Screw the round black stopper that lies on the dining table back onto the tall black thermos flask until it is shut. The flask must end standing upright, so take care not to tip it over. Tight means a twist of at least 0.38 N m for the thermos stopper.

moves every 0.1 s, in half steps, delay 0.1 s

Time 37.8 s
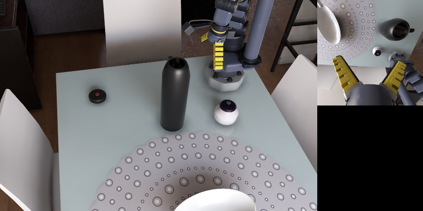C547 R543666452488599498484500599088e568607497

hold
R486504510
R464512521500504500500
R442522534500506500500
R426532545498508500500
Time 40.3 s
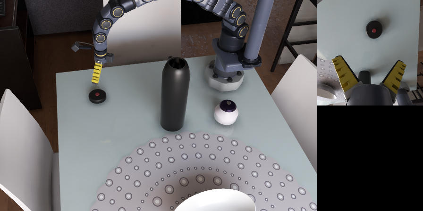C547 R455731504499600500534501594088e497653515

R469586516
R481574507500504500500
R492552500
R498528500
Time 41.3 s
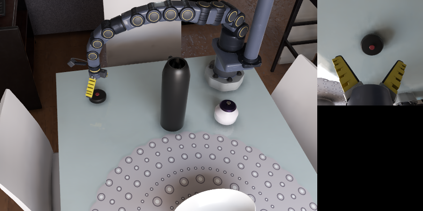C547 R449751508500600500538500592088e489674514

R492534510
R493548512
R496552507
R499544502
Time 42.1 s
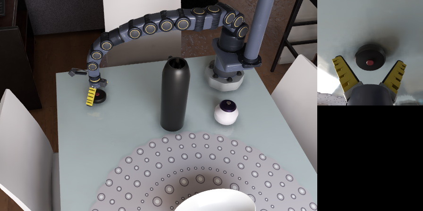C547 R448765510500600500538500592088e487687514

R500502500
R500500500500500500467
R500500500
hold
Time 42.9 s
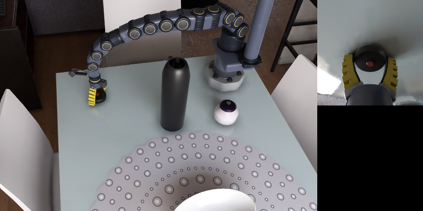C547 R448766510500600500538500592066e487687514

R503442497500498500500
R509416494500494500500
R517402494500490500500e522414505
R522392490500488500500
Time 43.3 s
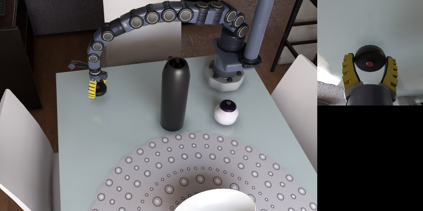C547 R449752509500600500536500593066e488677515

R530398487500486498500
R533398484500484500500
R539402482500484498500
R543402481500484498500
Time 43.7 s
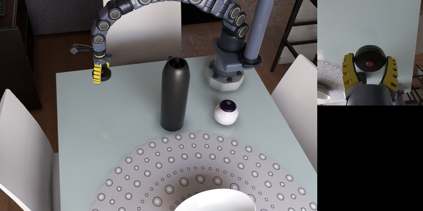C547 R456729506499600500525500597066e495656517

R549404480501482498500
R552408477502482500500
R556410474500482500500
R561414471500482498500
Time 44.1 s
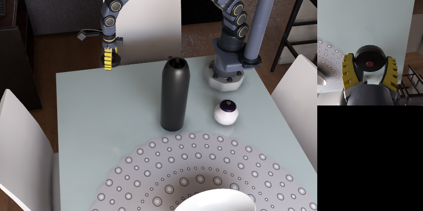C547 R467709501499600500512500599066e505638518

R563418470500482498500
R568424467500482498500
R572428466500482498500
R580432464500484500500
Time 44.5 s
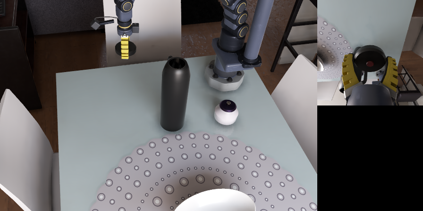C547 R484689494500600500497500600066e522621517

R583440461502484500500
R585448459501484498500
R589458458500486498500
R593468457500488500500
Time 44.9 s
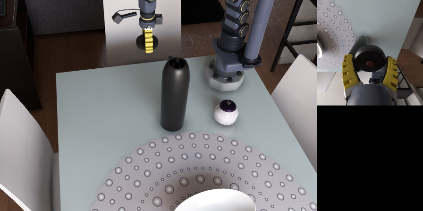C547 R500679486500600500487500599066e534613515

R593476457500488500500
R582486464500492498500
R563496470500496498500
R538498480
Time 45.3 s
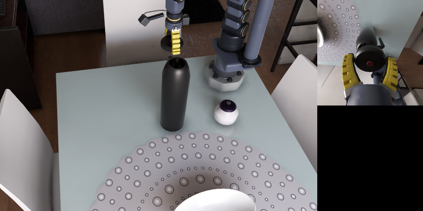C547 R519675478500600500480500598066e548608513

R519498491
R507500496
hold
hold
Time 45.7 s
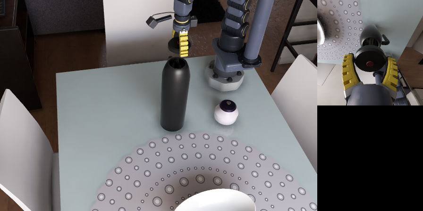C547 R523674476500600500479500598066e552608511

hold
R499524502
R499550502
R499558502
R499552502500500500508
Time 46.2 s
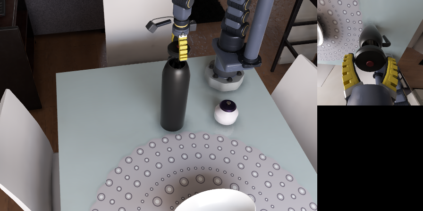C547 R523682476500600500479500598066e550611510

R500540502
R500528500
R500520500
R500518500
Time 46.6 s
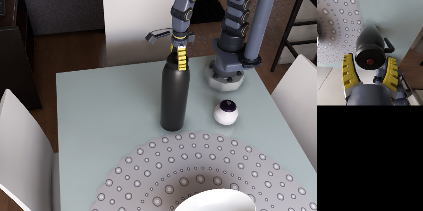C547 R523689476500600500479500598067e548613509

R500516500
R500516500
R500514500
hold
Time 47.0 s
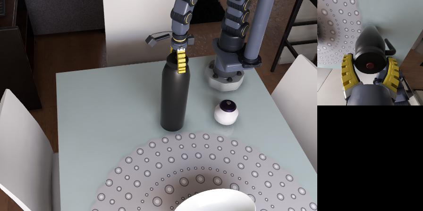C547 R522692477500600500480500598067e548614508

hold
R502510500500522500490
R502510500500550500500
R500510502502576500500
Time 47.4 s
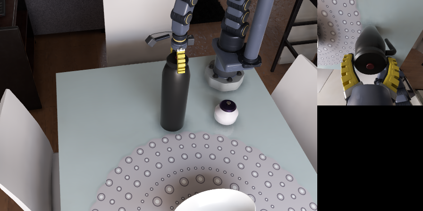C547 R522692477499600499491500600067e549614507

R500508502502594500500
R502508500502604500500
R502508500500606500500
R502508500500604500500
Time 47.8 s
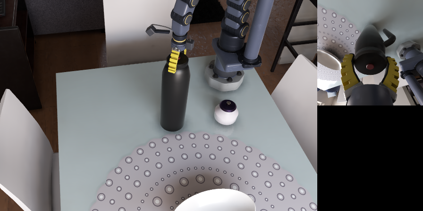C547 R522692477499600500549500587066e552614504

R500508500500606498500
R500508500500606498500
R500508500502604500500
R500508500502606500500
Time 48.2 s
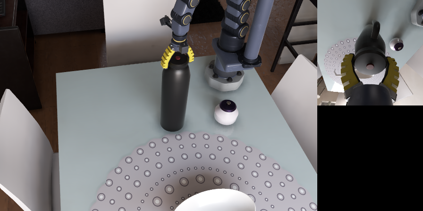C547 R522692477500600499599500517065e557616499

R500508500502606500500e521520474
R500508502502606500500e514516482
R500508500500604500500e504510491
R500508500500604500500e501506496
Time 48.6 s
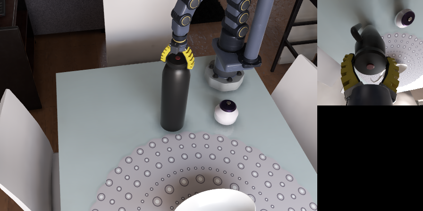C547 R522692477500600500587500451065e560618496

R500508500502606500500e498504499
R500508502502606500500e496502499
R500508502502606500500e500504498
R500510502502604500500e499506496
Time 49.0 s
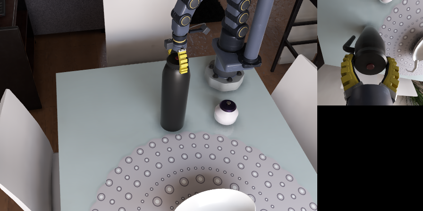C547 R523693477500600500526500403065e560618496

R500510502502604500500e497504497
R500512502502606500500e497506497
R500514502502606500500e495504497
R500516502502602500500e495506495
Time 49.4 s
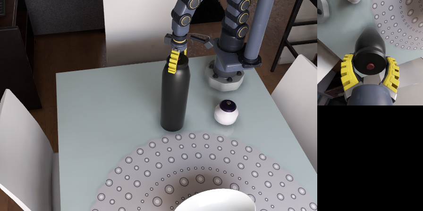C547 R523693477500600499450499413065e560619496

R500518502502594500500e495506495
R500518502501572498500e497508495
R502516501501554498500e498510492
R503516503502542500500e497508495
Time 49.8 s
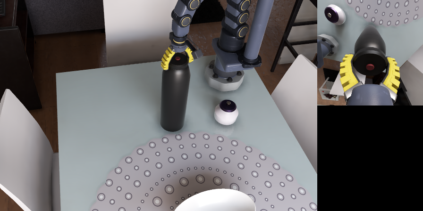C547 R523693477500600499408499462066e560619496

R502516501500536500500e494504499
R500514502501522498500
R500514502501508498500
hold
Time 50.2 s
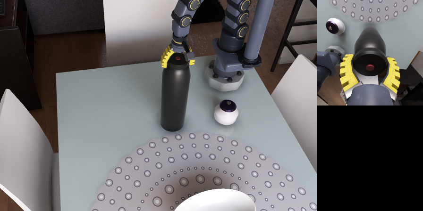C547 R523693477500600500401499485065e560619496

hold
hold
Re483496508
Re475492516
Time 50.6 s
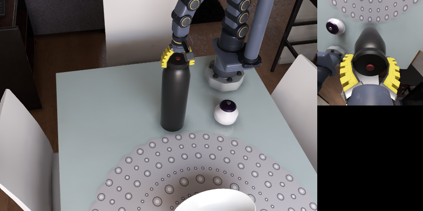C547 R523693477499600499401499485065e560619496

Re475494516
Re477496514
Re477498514
Re475500516
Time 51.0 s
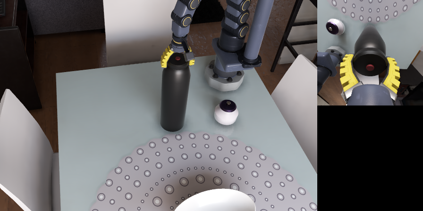C547 R523693477499600499401499485065e556616500

Re475500516
R503514503502502500515e475502514
R503510503e482502511
R500496502
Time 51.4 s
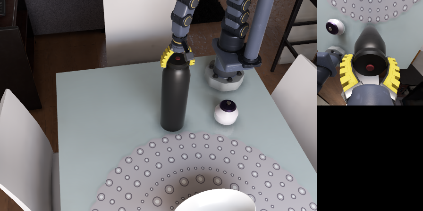C547 R523694477499600500401499486076e551615504

R500488500
R500490500
R500478500
R500460500
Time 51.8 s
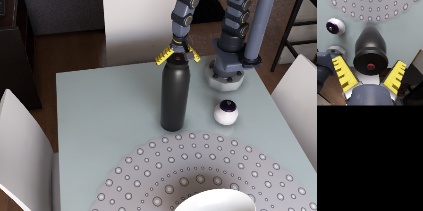C547 R523693477499600500401499486088e551615505

R500436500491500506500
R500416500479500517500
R500412500473500525500
R502420501474500527500
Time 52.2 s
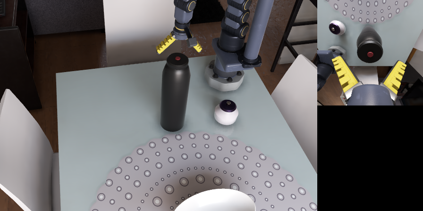C547 R523677477491599490401490487088e560607515

R503432503474500527500
R503446505472500527500
R505466505475500525500
R505478503477500522500
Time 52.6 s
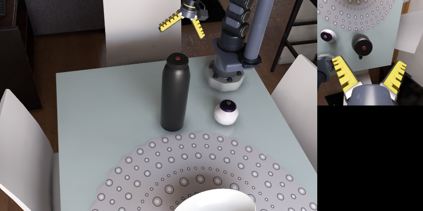C547 R523665478474592472405470491088e570604525

R502490501483500514500
R500494500493500506500
R500500500
hold
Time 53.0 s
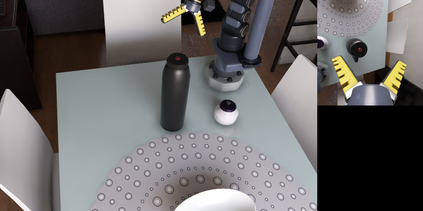C547 R524661478464585461409459495088e575604531

hold
hold
hold
hold
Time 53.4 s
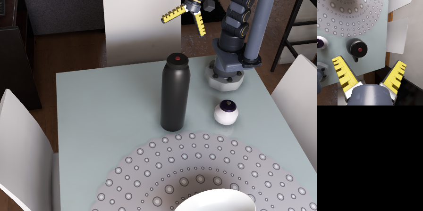C547 R524661478464585461409459495088e575604530

hold
hold
hold
hold
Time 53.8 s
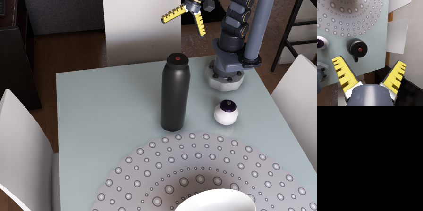C547 R524662478464585461409459495088e575604530

done
